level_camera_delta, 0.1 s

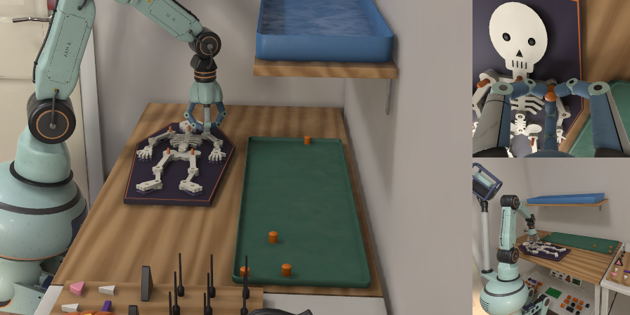R -78 710 1892, 1 100 1, 91 -1 -41, 13, tips 0 -15 131, 12 7 130, -13 6 130. Base. Camera 745, 0 38 92, 100 -1 0

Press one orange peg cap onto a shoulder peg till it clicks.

R500506500500500501487t500512493i484491489m517492489 B500500500
